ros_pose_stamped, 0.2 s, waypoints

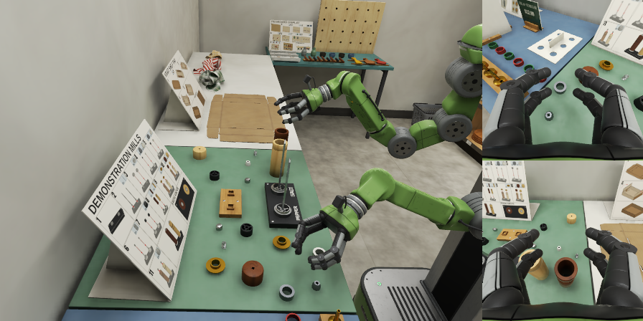R 659 -277 1016, 90 7 -44, 8 -100 0, 70, tips 18 -43 147, 18 43 147, -18 44 147, -18 -43 147. L 663 299 907, 74 50 -45, 57 -82 0, 35, tips 18 26 147, 18 -26 147, -18 -26 147, -18 26 146. Base. Camera 852 823 1480, -4 -85 -52, -100 2 5
right_pose: {position: {x: 0.6586, y: -0.2770, z: 1.0161}, orientation: {x: -0.847, y: -0.033, z: -0.530, w: 0.023}}
right_gripper: {position: 0.0699}
right_thumb: {thumb_x: 0.0184, thumb_y: -0.0430, thumb_z: 0.1468}
right_index: {index_x: 0.0184, index_y: 0.0430, index_z: 0.1468}
right_middle: {middle_x: -0.0184, middle_y: 0.0437, middle_z: 0.1466}
right_ring: {ring_x: -0.0184, ring_y: -0.0429, ring_z: 0.1468}
left_pose: {position: {x: 0.6630, y: 0.2991, z: 0.9073}, orientation: {x: -0.814, y: -0.253, z: -0.499, w: 0.154}}
left_gripper: {position: 0.0353}
left_thumb: {thumb_x: 0.0184, thumb_y: 0.0258, thumb_z: 0.1468}
left_index: {index_x: 0.0184, index_y: -0.0255, index_z: 0.1468}
left_middle: {middle_x: -0.0184, middle_y: -0.0258, middle_z: 0.1466}
left_ring: {ring_x: -0.0184, ring_y: 0.0259, ring_z: 0.1464}
base: {forward: 0.0000, left: 0.0000, turn_left: 0.000}

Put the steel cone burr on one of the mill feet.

right_pose: {position: {x: 0.6587, y: -0.2769, z: 1.0162}, orientation: {x: -0.847, y: -0.033, z: -0.530, w: 0.023}}
right_gripper: {position: 0.0704}
right_thumb: {thumb_x: 0.0184, thumb_y: -0.0431, thumb_z: 0.1468}
right_index: {index_x: 0.0184, index_y: 0.0437, index_z: 0.1468}
right_middle: {middle_x: -0.0184, middle_y: 0.0437, middle_z: 0.1465}
right_ring: {ring_x: -0.0184, ring_y: -0.0423, ring_z: 0.1472}
left_pose: {position: {x: 0.6630, y: 0.2992, z: 0.9075}, orientation: {x: -0.815, y: -0.253, z: -0.499, w: 0.154}}
left_thumb: {thumb_x: 0.0184, thumb_y: 0.0251, thumb_z: 0.1467}
left_index: {index_x: 0.0184, index_y: -0.0251, index_z: 0.1468}
left_middle: {middle_x: -0.0184, middle_y: -0.0254, middle_z: 0.1465}
left_ring: {ring_x: -0.0184, ring_y: 0.0255, ring_z: 0.1464}
base: {forward: -0.0383, left: 0.0000, turn_left: 0.000}
